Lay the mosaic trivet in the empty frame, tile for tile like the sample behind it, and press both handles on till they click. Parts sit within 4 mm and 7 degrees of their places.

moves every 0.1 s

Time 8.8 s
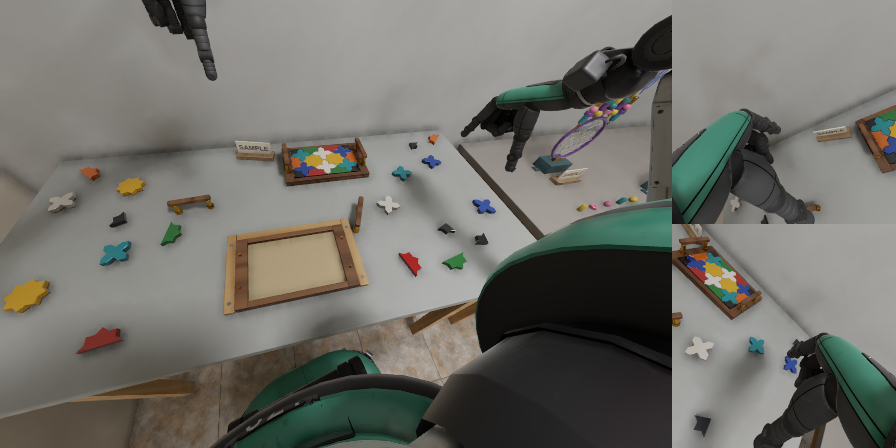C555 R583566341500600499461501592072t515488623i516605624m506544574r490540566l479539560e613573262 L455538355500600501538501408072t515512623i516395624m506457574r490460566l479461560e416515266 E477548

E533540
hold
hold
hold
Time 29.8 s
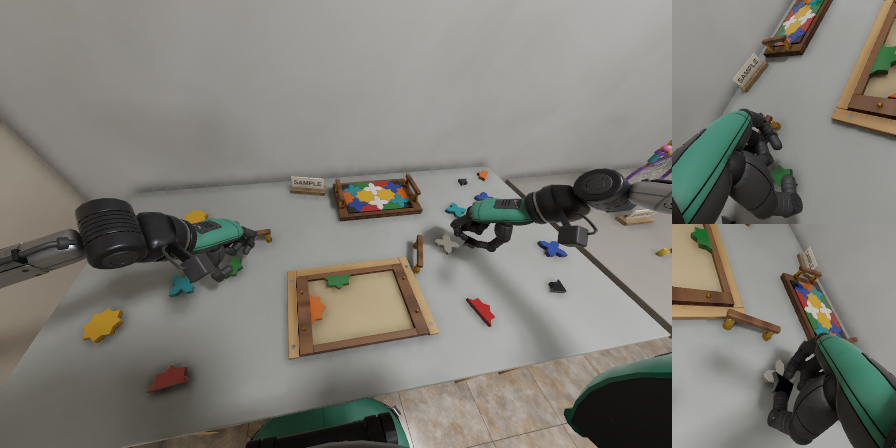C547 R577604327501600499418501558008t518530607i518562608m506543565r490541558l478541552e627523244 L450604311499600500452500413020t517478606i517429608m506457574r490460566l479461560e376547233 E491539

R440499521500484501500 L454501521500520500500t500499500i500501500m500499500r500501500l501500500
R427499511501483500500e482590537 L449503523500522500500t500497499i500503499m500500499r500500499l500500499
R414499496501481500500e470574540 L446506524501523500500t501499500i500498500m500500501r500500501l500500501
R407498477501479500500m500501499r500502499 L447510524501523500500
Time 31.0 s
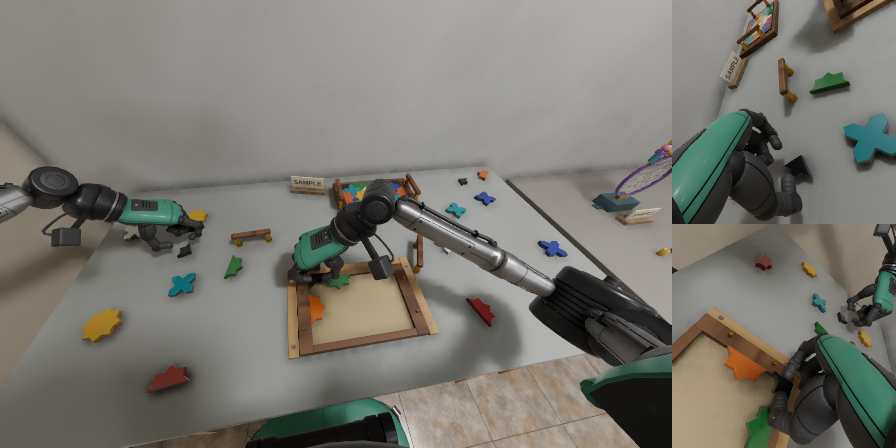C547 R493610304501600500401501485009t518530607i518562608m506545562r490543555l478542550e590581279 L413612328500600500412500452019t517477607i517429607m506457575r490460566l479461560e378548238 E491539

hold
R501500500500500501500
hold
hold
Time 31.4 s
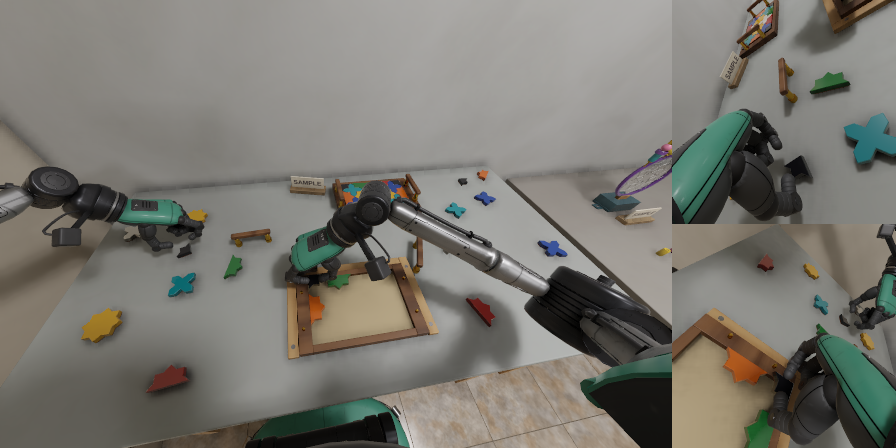C547 R492611304500600500401500484009t518530607i518562608m506545562r490543555l478542550e590582279 L413612328500600500412500452019t517477607i517429607m506457575r490460566l479461560e378548238 E491539

R500502499500498500500 L500507498
R500504499500497500500 L500513496499500501500
R499506500 L500514497
R499507500500499500500 L500510499t500497500i500502501
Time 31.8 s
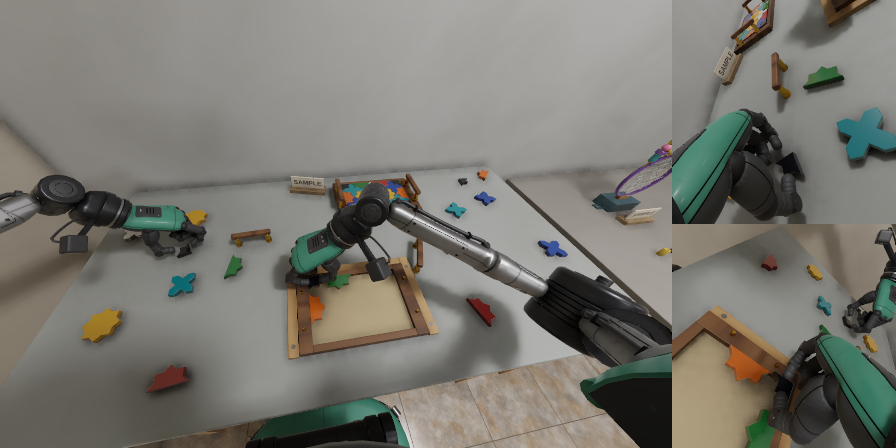C547 R492612304500600500402500481009t518530607i518562608m506545562r490543555l478542550e590582279 L413616327499600499412499452019t517477607i517429607m506457575r490460566l479461560e378549238 E491539

R499505500 L500507500t500495500i500504501
R499503500t499507496i501492497 L500503500i501505500
R499502501t500503499i501497499 Lt501497500i501505500
Rt500499500i500501500 Li501505500
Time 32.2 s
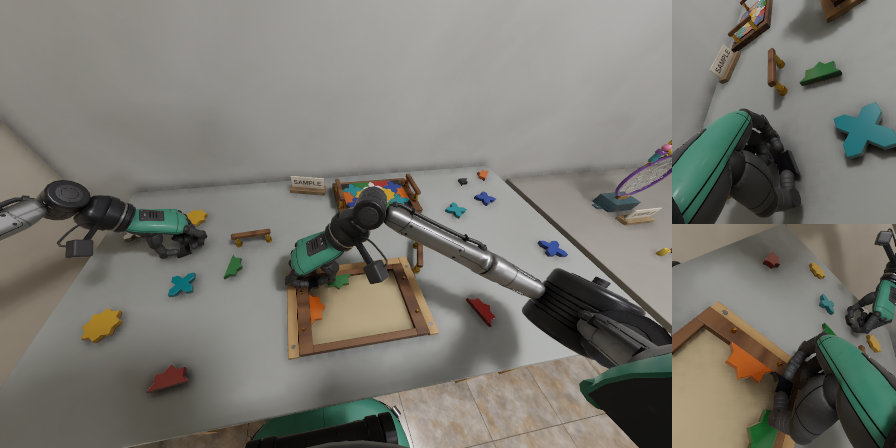C547 R491614304500600500402500481009t518530607i518562608m506545562r490543555l478542550e589583279 L413618327499600499412499452012t517472607i518434608m506457575r490460566l479461560e378550238 E491539

R500500500t500498500 Lt500499500i500505500
Rt500497500i499503500 Lt500498500i500505500
Rt500496500i499505500m500499503r500498502l500499502 Lt500500499i500502499
R500499500m500498507r500499504l500499503 Lt501496498i501504498m500500498r500500498l500500498
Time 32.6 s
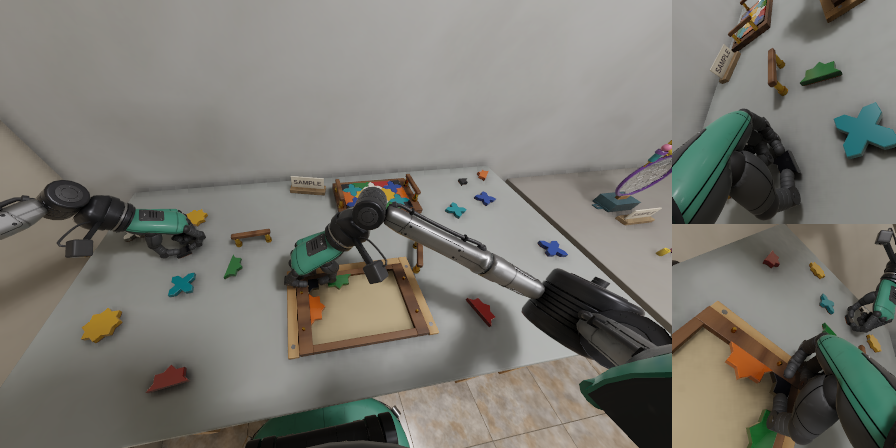C547 R491615304500600500402500481013t518527607i517565608m506545563r490543556l478542551e589583279 L413618327499600499412499452010t517472607i518438608m506457575r490460566l479461560e378550238 E491539

R500492500m500499508r500498507l501498506 Lt501493496i502507495m500500497r500500497l500500497
R502484499500499500500t499499500i500502500m500499507l501499503 L500499500t501491496i502508496m500500497
R510482498500494500500t498493500i499507499m500500505r500499503 L500493500t500490496i501510496m500500497r500500497l501500497
R521484497500487500500t497488503i498512503r500500502l501499503 L502486499500501500500i501510496m500500497r500500497
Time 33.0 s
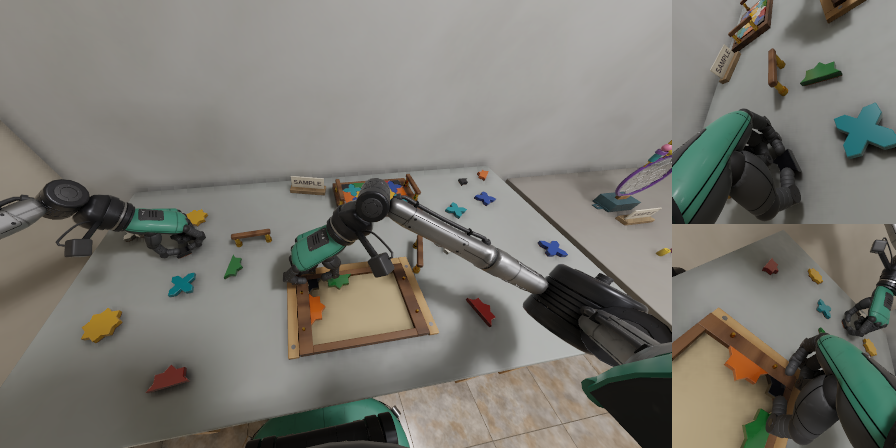C547 R493609304500600500403500477017t517524607i517569608m506543572r490541562l479540555e590581280 L413617327499600499412499452008t518470607i518438608m506457571r490460563l479461557e378550238 E491539

R537487495500479500500i498511503m500500502r500500502 L511480494500507500500m500500497l501499498
R550489493499471499500t499494502 L522478487500514500500m500500497r500500497l500500498
R557492492499466499500r500500502l500500502 L535478479500523500500
R560495492499465500500 L546482473500531500500m500500497r500499497l500500498
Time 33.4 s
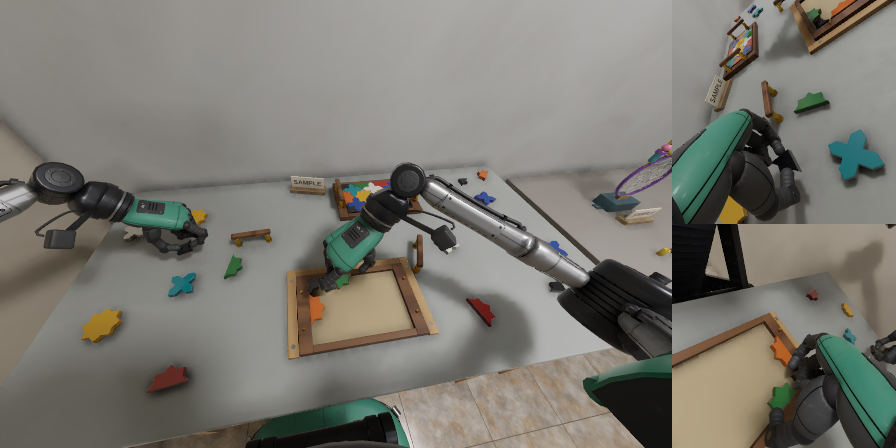C547 R512604301500600501419501441033t515514610i515580611m506543574r490541565l479539558e600574278 L422608321499600500404499470008t518470607i518438608m506456567r490460560l479460554e378548238 E491539

R561498491499464499500r500499501 L554487469500536500500
R561499491499463499500 L558492467499538500500m500500497r500499498l500499498e509501522
R561500492499463499500e522478490 L558496466499539500500
R562500492500464499500e525467489 L558499466499539500500
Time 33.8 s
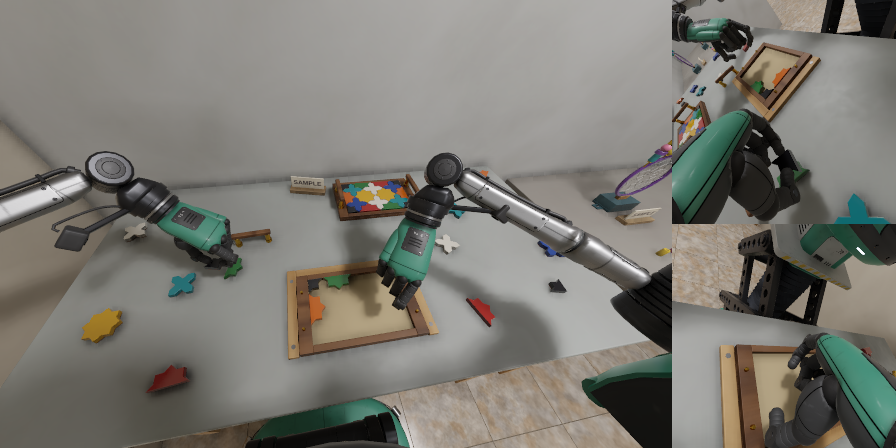C547 R539604298500600500461500408033t515513609i515580611m506543574r490540566l479539559e610566272 L446604308499600500403499525008t518470607i518438608m506456564r490459557l479460552e381549246 E491539

R562502491500464499500e524467486 L559500466499539500500m500499499r499499499l500499499
R561505491499464498500e520474483 L559500466500539500500
R559510491499465498500e518478480 L558502466500538500500
R555513492499467499500e517477479 L557504467499538500500m500499499r500499499
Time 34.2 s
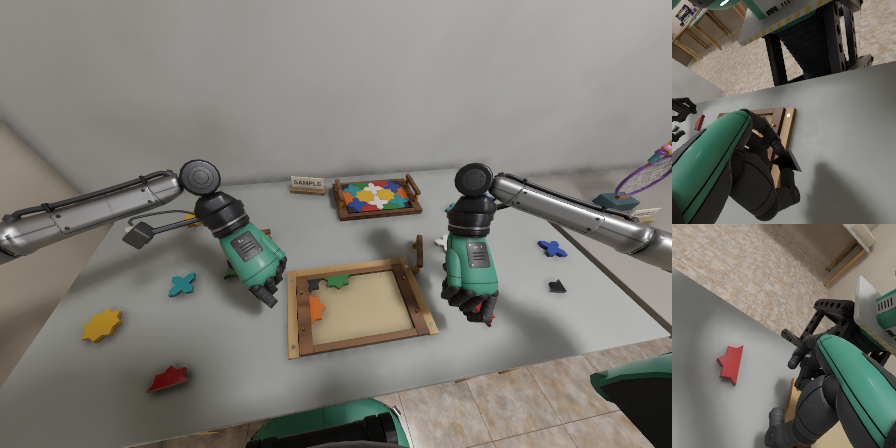C547 R565606294500600500513500401033t515513609i515580611m506543574r490540566l479539559e619554265 L471605293499600501434499575009t518470607i518438608m506456563r490458557l478459551e393553263 E491539

R543516494500474499500e512483482 L555508468499537500500
R529517496500483499500e507491488 L551510471500533500500
R515511497500491499500 L540512477500526499500
R505504499 L527514484500518499500
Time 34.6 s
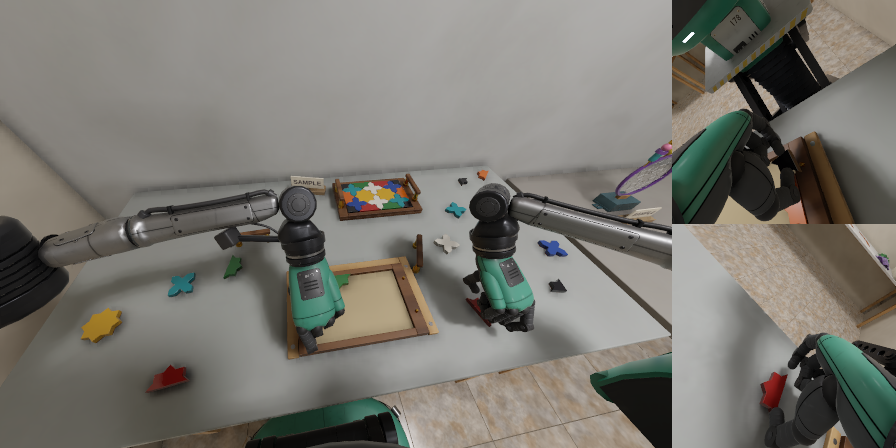C547 R578612292500600500540500408033t515513609i515580611m506543574r490540566l479539559e623548259 L492608281499600500478499597009t518470607i518438608m506455563r490458556l478459551e413557277 E491539

L513508492500509500500
hold
hold
hold
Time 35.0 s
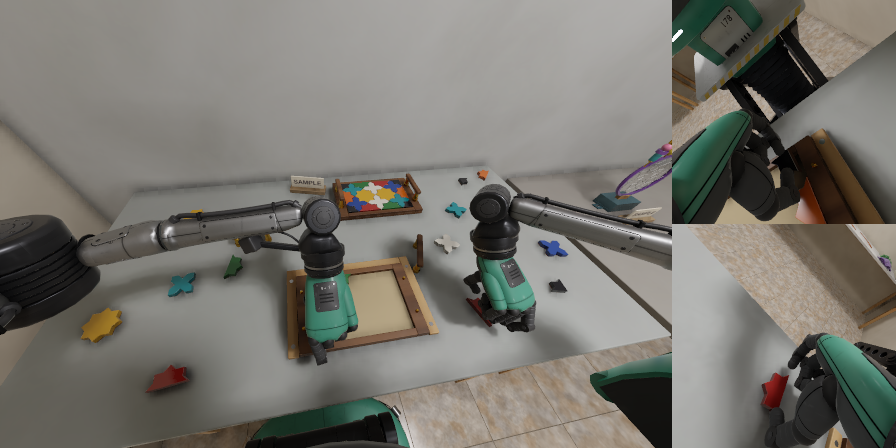C547 R578612292501600500540500408033t515513609i515580611m506543574r490540566l479539559e623548259 L496611279499600501486499599009t518470607i518438608m506455563r490458556l478459551e418558279 E491539

R500506500 L501500500500504499500
R500512501 L501501500500508499500
R500512501 L501502500500507500500
R500509500t501502498i501497497 L500503500
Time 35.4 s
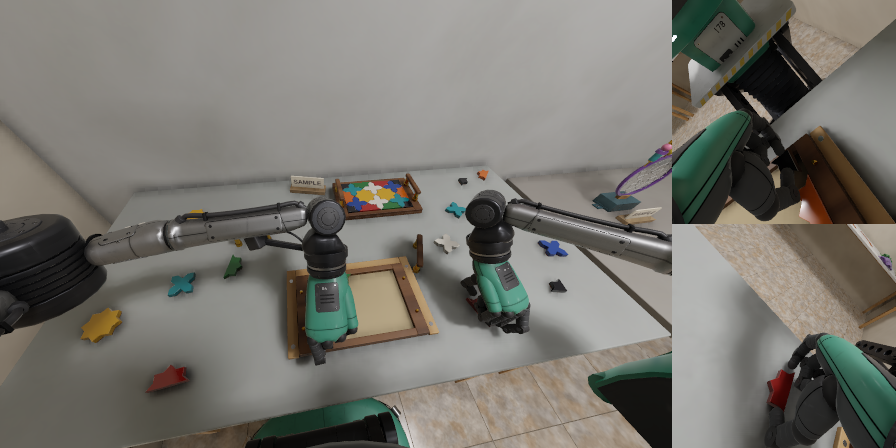C547 R578616292501600500540500408033t515513609i515580611m506543574r490540566l479539559e623550259 L496611279500600500494500600009t518470607i518438608m506455563r490458556l478459551e420558280 E491539

R500506499500499500500t501505497i501495497 L499505499
L499506498
R500500500500500500500t501504498i501496499 L499505499
Rt501505500i501495500 L499503499t500493496i501508496
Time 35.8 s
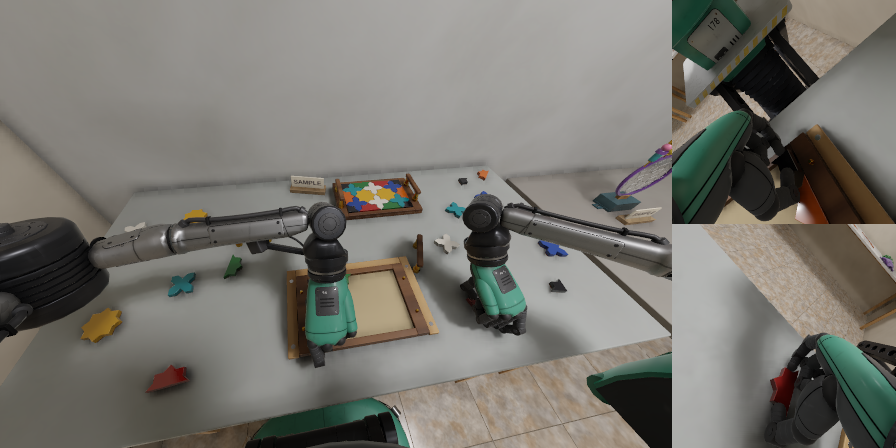C547 R578618292501600500541499409026t516518607i516576608m506543574r490540566l479539559e623550259 L496613278500600500494499600009t518470607i518438608m506455563r490458556l478459551e420559279 E491539

R500500500t500503500i500499500 L499502499t500498499i500503499
Ri500497499 L500502499t500501500i500499500
Rt500506498i501494497m500500497r500500497l500500498 Lt500502500
R500499500t500509498i501490497l501500497 Lt500503500i500498500
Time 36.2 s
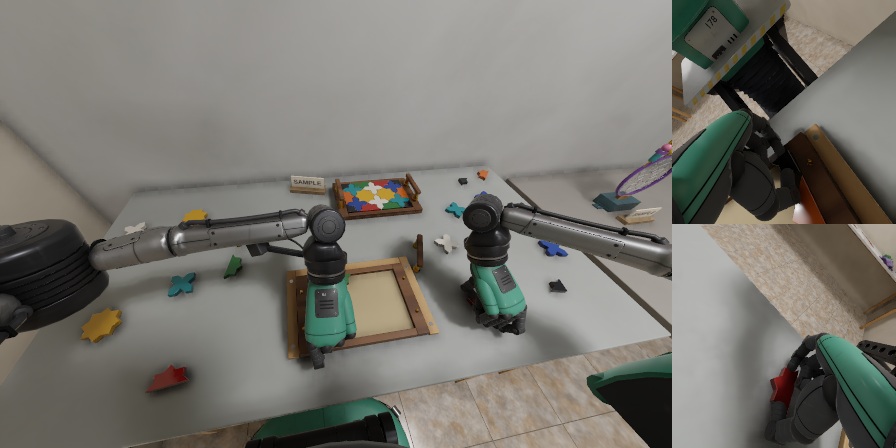C547 R578618292501600500541499409024t516519607i516574607m506543573r490540565l479539559e623550259 L496614278500600500494500600010t518471607i518437608m506455563r490458556l478459551e420560279 E491539

R500493500m500500497r500500497 Lt500503500i500497500
R499486500500501500500t501509498m500500497r500500497l501501497 L500498500i499495500m500501504r500500503l500501502
R492480502500507500500t501510497m500500497r500500497 L500491500m500502507r500501504l501502505
R483476504500515500500m500500497r500500497l500500498 L498484501500499500500t500501499m500501508r500503504l500501504e497490501
